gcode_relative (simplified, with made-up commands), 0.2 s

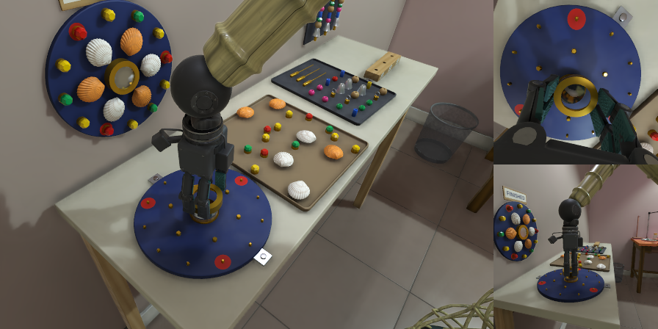R 821 53 55, 0 0 -100, 1 -100 0, 64. Base. Camera 630 418 523, 21 -70 -69, -93 -35 6

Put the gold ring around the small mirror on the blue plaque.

G91 G1 X-0.8 Y6.1 Z-8.0 A0.0 B0.0 C0.0 S54.9
